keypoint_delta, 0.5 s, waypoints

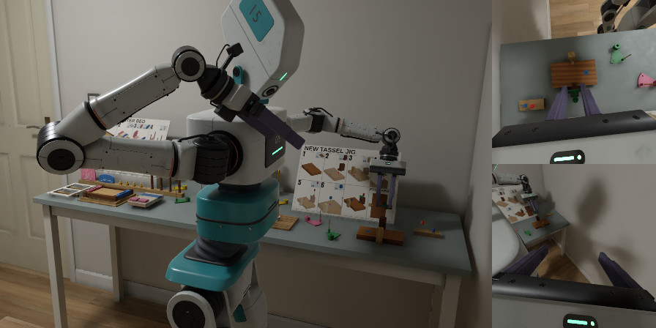R 81 166 936, 75 60 28, 37 -3 -93, 128. L 521 523 1536, -13 93 -34, -95 -1 32, 31. Base. Camera 1435, 0 24 97, 100 -1 0

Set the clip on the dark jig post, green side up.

R500500500 L504520503510503503490501505
